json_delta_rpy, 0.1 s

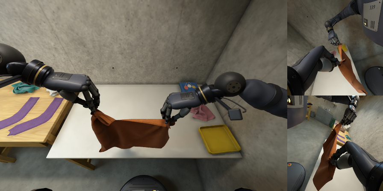R 337 -94 458, -14 27 -95, 13 96 25, 0, tips 15 37 125, 21 52 126, 6 51 125, -13 47 122, -27 49 109. L 335 165 542, -13 -28 -95, -17 95 -26, 0, tips 11 -48 122, 22 -49 125, 5 -51 128, -13 -47 121, -28 -49 109. Base. Head 0 49. Camera 128 0 836, 66 0 -75, 0 -100 0

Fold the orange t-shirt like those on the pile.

{}
